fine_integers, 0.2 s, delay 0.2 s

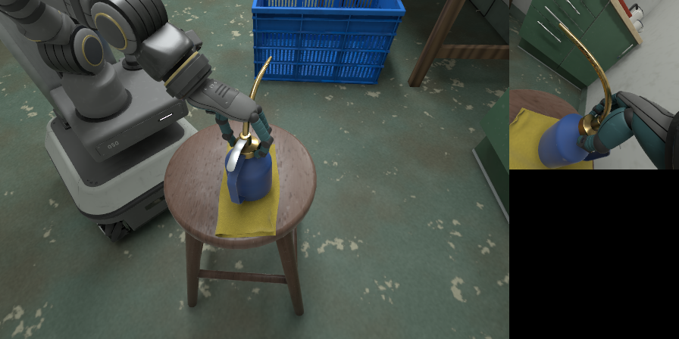R 565 102 558, 13 6 -99, 90 41 14, 34, tips 13 15 105, 18 62 105, 3 62 106. Camera 796 -69 879, -47 37 -80, 65 76 -3
56472,10166,55796,16559,25713,1825,3385,1312,1546,10461,1777,6175,10538,326,6207,10553

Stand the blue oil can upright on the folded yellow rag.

56459,10122,55786,16560,25710,1831,4126,1316,1092,10465,1816,6631,10539,320,6662,10559
